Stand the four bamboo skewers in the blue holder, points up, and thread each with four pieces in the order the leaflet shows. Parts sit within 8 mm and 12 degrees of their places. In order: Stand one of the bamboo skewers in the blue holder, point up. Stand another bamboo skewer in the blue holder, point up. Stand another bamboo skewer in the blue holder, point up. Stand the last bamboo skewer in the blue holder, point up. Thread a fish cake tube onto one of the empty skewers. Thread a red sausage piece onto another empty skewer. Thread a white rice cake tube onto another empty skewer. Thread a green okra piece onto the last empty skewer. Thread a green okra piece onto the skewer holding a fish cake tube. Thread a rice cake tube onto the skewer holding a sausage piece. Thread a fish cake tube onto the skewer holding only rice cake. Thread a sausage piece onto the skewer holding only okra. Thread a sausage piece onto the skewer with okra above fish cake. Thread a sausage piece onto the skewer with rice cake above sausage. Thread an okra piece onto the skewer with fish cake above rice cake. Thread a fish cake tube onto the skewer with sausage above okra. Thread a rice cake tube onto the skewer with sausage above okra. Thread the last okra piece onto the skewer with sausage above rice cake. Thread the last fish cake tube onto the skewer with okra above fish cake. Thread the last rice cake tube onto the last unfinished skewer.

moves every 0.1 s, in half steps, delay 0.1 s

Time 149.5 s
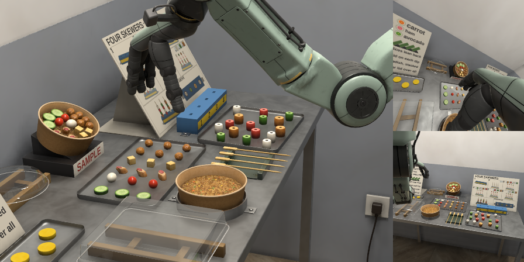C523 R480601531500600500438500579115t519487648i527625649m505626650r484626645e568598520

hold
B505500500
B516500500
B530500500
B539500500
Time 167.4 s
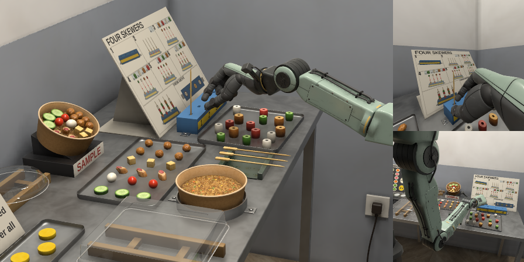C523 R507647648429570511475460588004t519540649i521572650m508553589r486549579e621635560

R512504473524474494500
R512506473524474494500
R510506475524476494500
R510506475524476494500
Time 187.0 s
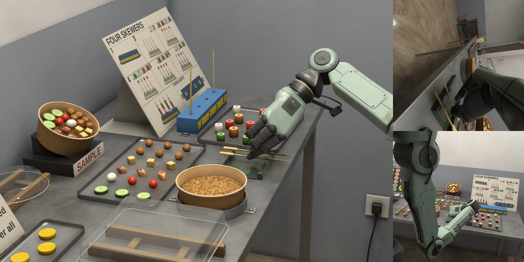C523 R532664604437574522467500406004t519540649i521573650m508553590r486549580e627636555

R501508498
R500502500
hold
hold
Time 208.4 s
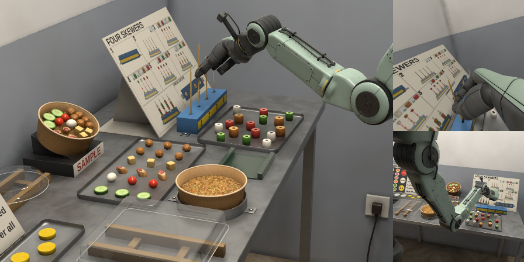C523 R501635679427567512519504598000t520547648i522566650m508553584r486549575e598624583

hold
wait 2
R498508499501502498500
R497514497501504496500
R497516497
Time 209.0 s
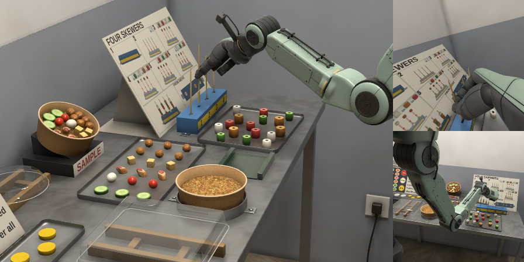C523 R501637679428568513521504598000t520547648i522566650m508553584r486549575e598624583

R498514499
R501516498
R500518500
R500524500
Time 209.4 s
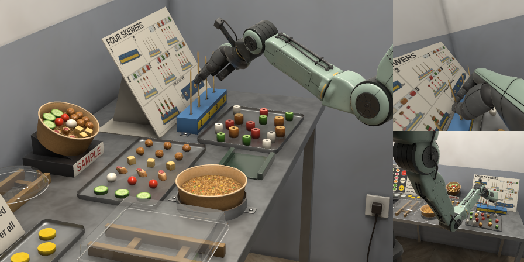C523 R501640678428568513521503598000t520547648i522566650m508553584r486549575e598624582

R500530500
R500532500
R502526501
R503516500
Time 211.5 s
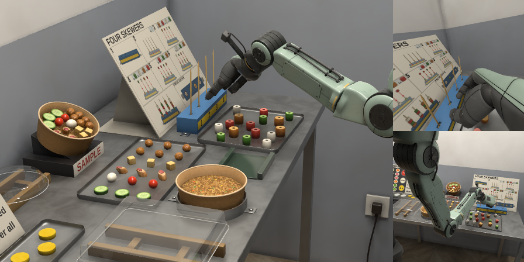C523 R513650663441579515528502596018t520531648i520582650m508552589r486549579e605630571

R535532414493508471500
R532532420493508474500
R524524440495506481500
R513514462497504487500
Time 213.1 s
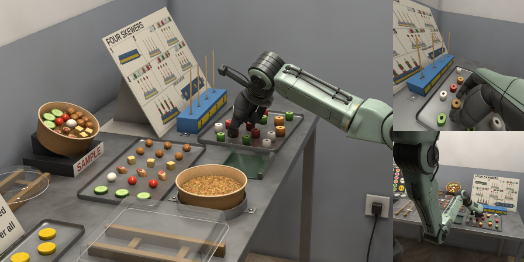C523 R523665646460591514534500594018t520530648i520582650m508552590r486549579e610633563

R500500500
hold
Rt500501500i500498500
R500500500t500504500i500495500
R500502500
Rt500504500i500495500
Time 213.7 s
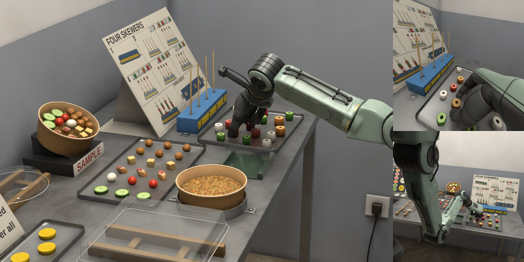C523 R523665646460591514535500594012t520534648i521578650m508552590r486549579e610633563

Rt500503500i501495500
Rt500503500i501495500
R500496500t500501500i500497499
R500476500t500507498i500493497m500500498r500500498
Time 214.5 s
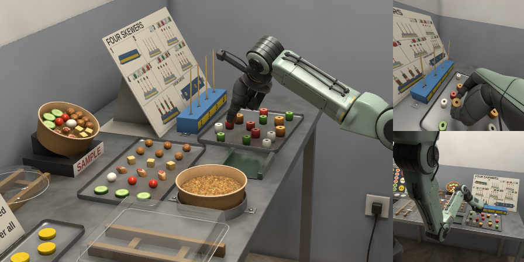C523 R521649648460590515535500594008t520536648i521574649m508553585r486549575e605631566

R459412531m500500496r500500497
R452416536m500500496r500501497
R449420536i502487496m500500496r500501497
R447426536
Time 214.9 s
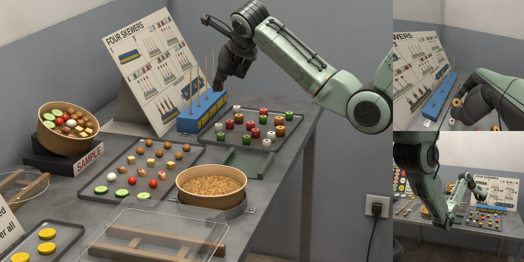C523 R509628656460591514535500594008t520536648i521574650m508553580r486550571e590622576

R448436535m500500497r500501497
R458460525
R472482515t502514496m500501497r500501498
R484492507
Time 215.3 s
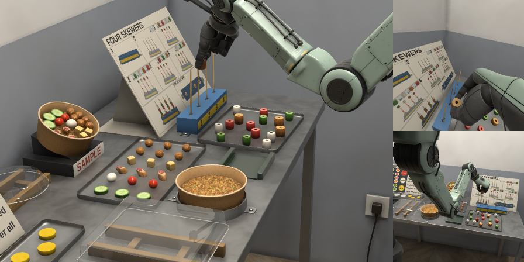C523 R501621661460591514535501594008t520536648i521574650m508553577r486551568e579614583

R492496504
R495496503
R496498502
hold
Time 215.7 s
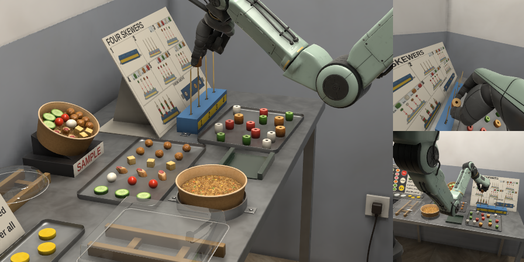C523 R500620662460591514535500594009t520536648i521574650m508554576r486551568e578613583

hold
hold
R486500507
R474504512
R478508508
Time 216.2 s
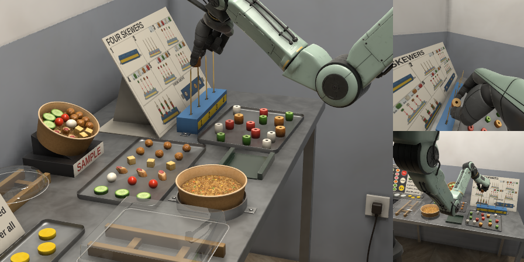C523 R497621663460591514535500594009t520536648i521574650m508554576r486551568e576612584

R489514504
R497524500
R500536500
R500554500
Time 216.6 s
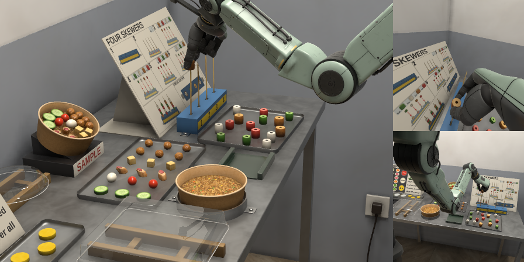C523 R495626663460591514535500594009t520536648i521574650m508554576r486551568e577612584

R500572500
R500582500
R500582500
R501574498
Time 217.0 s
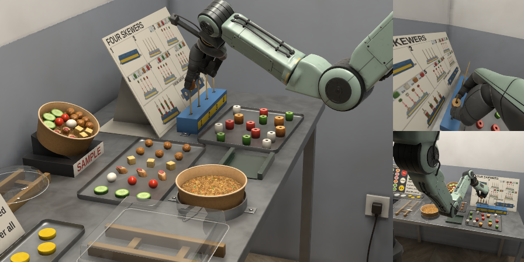C523 R495644664460591514534500594009t520536648i521574650m508554576r486551568e581616581

R500562500
R500544500
R500528500
R501512498
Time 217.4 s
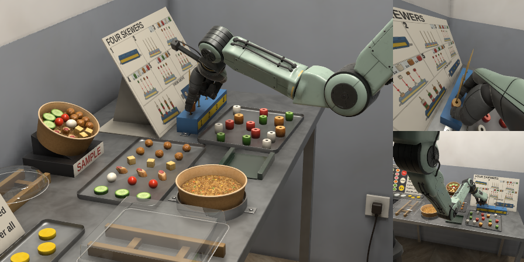C523 R495654664460591514535500594009t520536648i521574650m508554576r486551568e583617580

hold
hold
hold
R499502502t501510497i501490497r500501500
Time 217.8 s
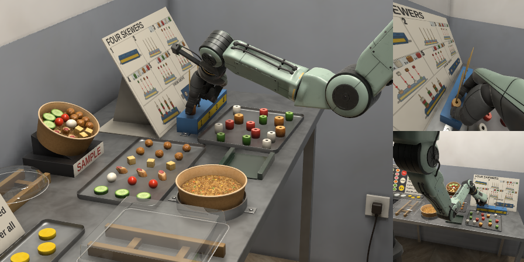C523 R495655663460591514535500594009t520536648i521574650m508554576r486551568e583618580

Rt500504499i500497499r500501500
Rt500499500i500501500r500499500
Rr500499500
Rt500499500
Rt500499500i500501500
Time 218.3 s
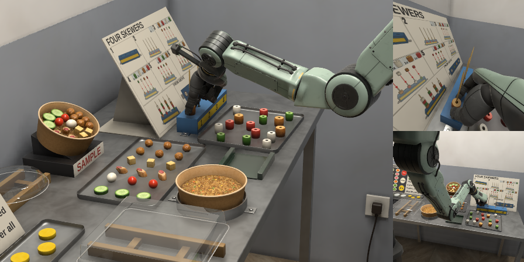C523 R495655664460591514535500594012t520534648i521576650m508554576r486551568e583618580

Rt500497500i500503500
R504498498
R516486493m500500501r500500501
R533476486i499502500m500499506r500498506
R554482475500498500500m500499507r500499506
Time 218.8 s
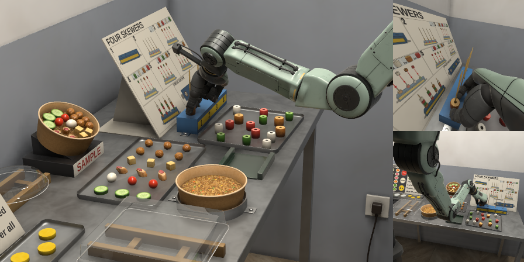C523 R497653662460590514535500594016t520532648i521579650m508554576r486551569e586620578

R571496465500494500500r500499507
R580510460500494500500r500499506
R583518457498494499500m500500503r500499505
R583520457498494499500
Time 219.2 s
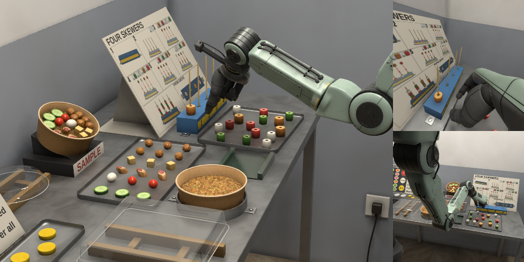C523 R515653653459590513530500595016t520532648i520581650m508553583r486548578e601629570

R580520457500494500500m500500503
R576520459500492500500m500500503
R568518462
R549512473498496499500m500500503
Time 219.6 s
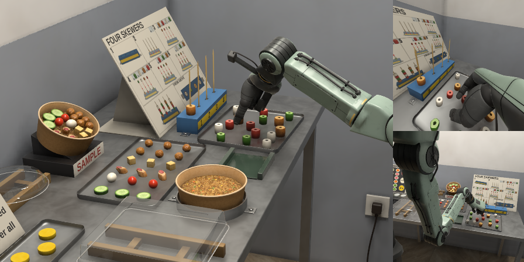C523 R532657644459590511526500597016t520532648i520581650m508552587r486548579e618635559

R528508485m500500503
R514506493
R507502498
hold
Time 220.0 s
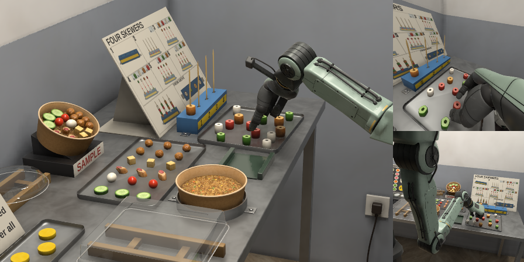C523 R536658642459591510525500597016t520532648i520581650m508552589r486548579e622635557

hold
hold
R502514510
R506526518
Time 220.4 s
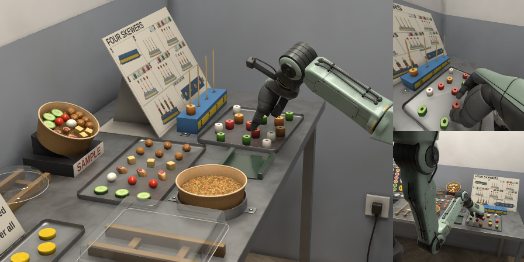C523 R537660643459591510525501597016t520532648i520581650m508552589r486548579e622635557

R507530514
R503528505
R501516498
R501504498
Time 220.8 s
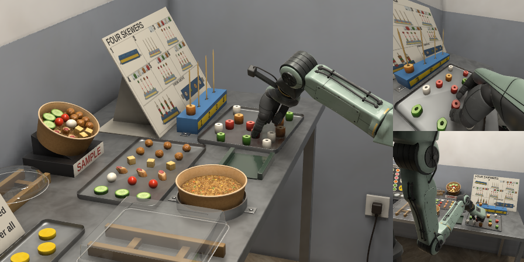C523 R538665644459591510525501597016t520532648i520581650m508552589r486548579e623635556

R500500500
hold
Ri500499500
R500502500t500504500i501495500
hold
Ri501495500
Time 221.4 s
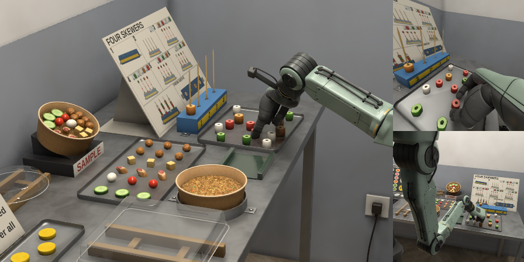C523 R538665644459591510525501597011t520534648i521577650m508552589r486548579e623635556

Rt499503500i500495500
hold
R500496500t500499500i500499500
R500476500t501505499i501494498m500500499r500500499
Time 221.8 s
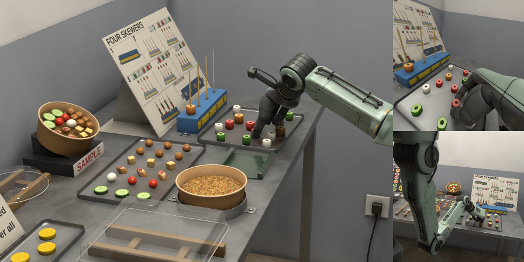C523 R538665644459591510525501597009t519535649i521574651m508552590r486548579e623635556

R497450503t502511497i502489496m500499496r500500496
R487428513t501515496i502487496
R475416526500502500500i502488496m500500496r500500496
R463418542500504500500t501515496i502487496m500500496r500500497
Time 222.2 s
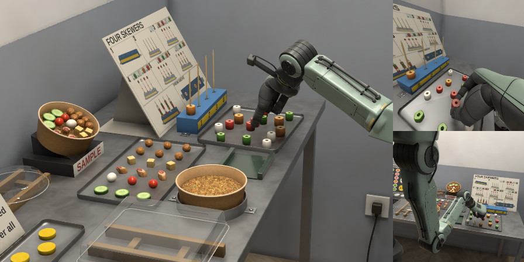C523 R536653646459590510525500597006t520537648i521572650m508552586r486548576e616634561

R453428554500506500500m500500496r500500497
R446434562501506498500t502514496m500500496r500501497
R444436565501506498500m500500496r500501497
R442438564500506500500
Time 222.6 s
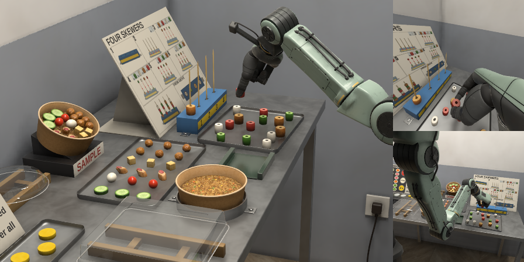C523 R523635661460591513530500595006t520537648i521573650m508552580r486549571e599627576

R442440561500506500500m500500497r500501497
R442444558500506500500
R444452552m500501498r500501498
R455470535502502501500
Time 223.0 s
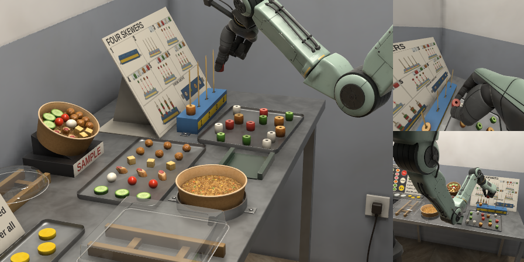C523 R512624672461591513533501594006t520537648i521573650m509552577r486550568e584615588

R471486520502502501500m500502499r500502499
R482494509
R489498504
hold
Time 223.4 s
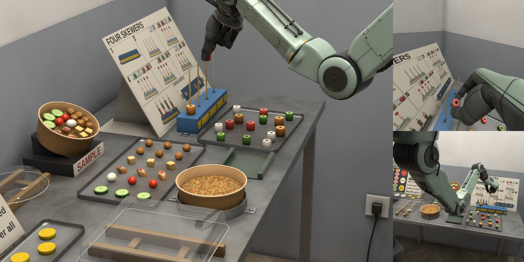C523 R506621677460591514534500594007t520537648i521573650m509554576r486552567e580611591

R499500502
hold
hold
hold
R485500506
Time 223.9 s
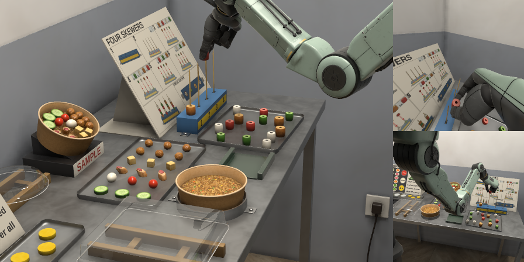C523 R505621677460591514534500594007t520537648i521573650m509554576r486552567e580611591

R473502511
R478508511
R486514507
R496522502
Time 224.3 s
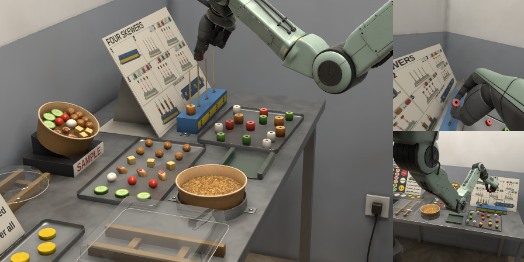C523 R501622679460591514534500594007t520537648i521573650m509554576r486552567e578608592

R500534500
R501554498
R500572500
R500580500
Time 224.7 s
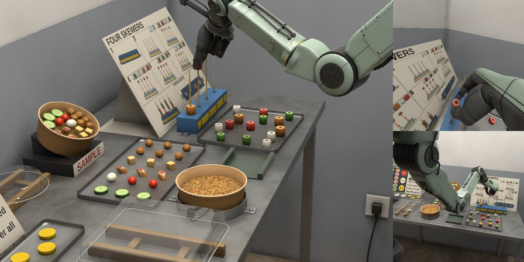C523 R500634679460591514534500594007t520537648i521573650m509554576r486552567e580611590

R503584500
R503576500
R501564498
R501546498
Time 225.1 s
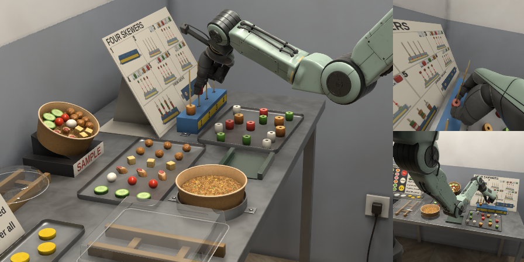C523 R501650679461591514534500594007t520537648i521573650m509554576r486552567e583614588

R501530498
hold
R500502500
R500500500
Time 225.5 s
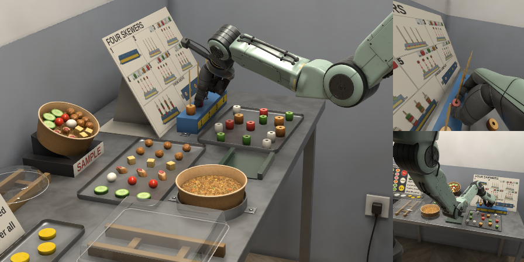C523 R501655679460591514534500594007t520537648i521573650m509554576r486552567e584615587

hold
Rt501510497i501490497
Rt500503499i500497499
R500500500t500499500i500501500
R500502500
hold
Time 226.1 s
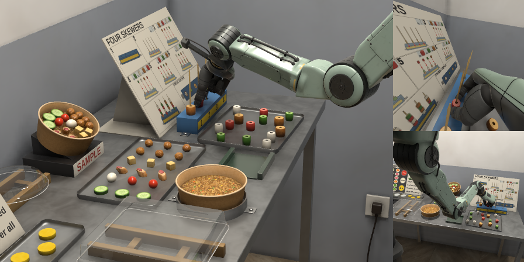C523 R501655679460591514534500594011t520535648i521575650m509554576r486552567e584615587

Rt500499500i500501500
Rt500498500i500502500
R503498500t500497500i500502500
R516484493
R530474483t500499500i499502500m500501504r500498505
R543478460500502500500i499502500m500498508r500499506
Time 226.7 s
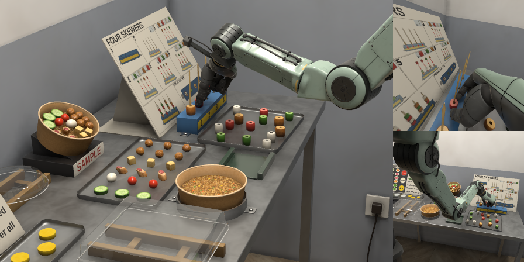C523 R505652676460591515535500594015t519533648i521578650m509554579r486551570e586617586

R551490438500504500500i499502500m500499505r500499506
R553502424500504500500i500501500m499499507r500499506
R550508417498504499500m499500506r500498505
R550512417498504499500m499500506r500498505
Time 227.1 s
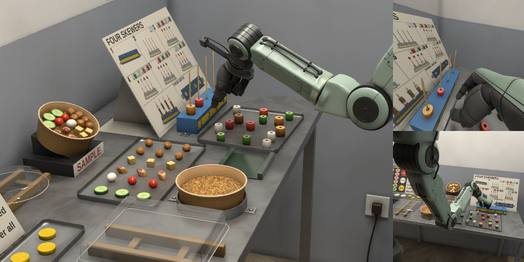C523 R516652661460590516537500593015t519533648i520579650m508553586r486549577e597626574

R550512417500504500500
R550512417498504499500
R550510417498504499500
R550512417498504499500
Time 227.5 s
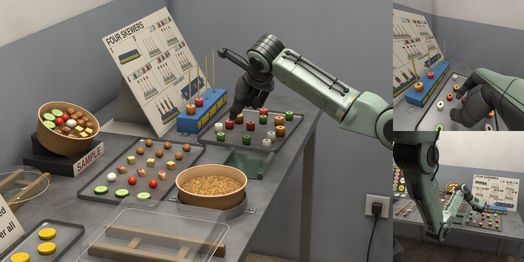C523 R527654643461590517540500591015t519532648i521579650m508553589r486548580e610633562

R550512417498504499500
R549510422498504499500
R543510429498504499500
R531508447
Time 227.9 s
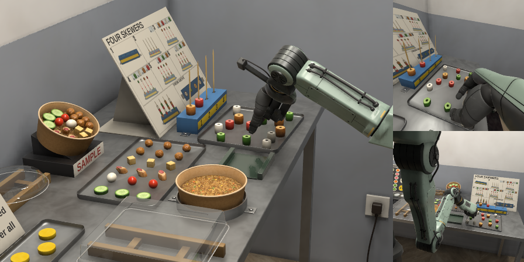C523 R539656624462590519544500590015t519532648i521579650m508553589r486548580e624636553

R520506467
R510504482
R505502491
hold
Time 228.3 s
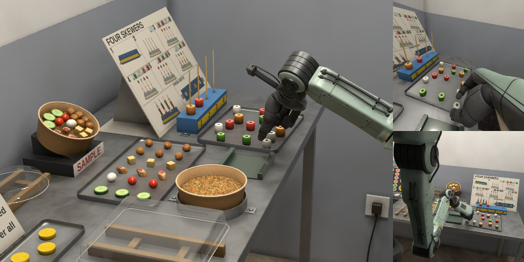C523 R541657621462591518544500590015t519533648i521579650m508553589r486548580e628636550

R500500500500502500500
hold
hold
R505512509
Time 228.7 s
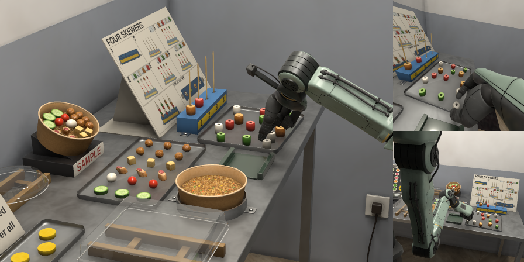C523 R541657621462591519544500590015t519533648i521579650m508553589r486548580e628636551

R509524518
R507530514
R502530504
R501518498
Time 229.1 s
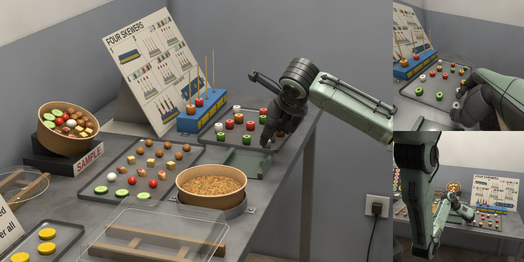C523 R542663624462591519544500590015t519533648i521579650m508553589r486548580e630636550

hold
hold
hold
R499502502i500498500
Rt500503500i500495500
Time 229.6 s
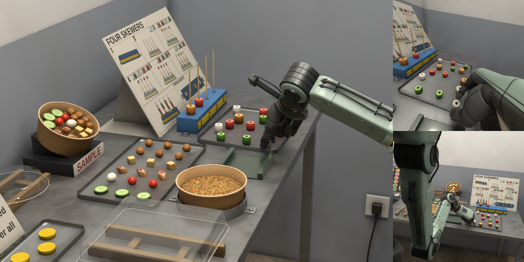C523 R542663623462591519544500590015t519533648i521579650m508553589r486548580e630636550

hold
Rt500503501i500495500
Rt500503501i501495500
R500496500t500504500i501495500
